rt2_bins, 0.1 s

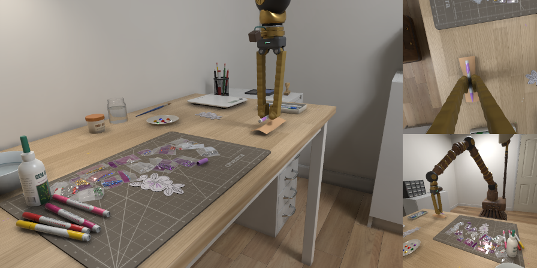R 869 -366 804, 0 1 -100, 100 -1 0, 8. Camera 535 444 1030, 56 -76 -32, -81 -58 -4

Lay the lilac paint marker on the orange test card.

0 128 128 123 128 128 128 242
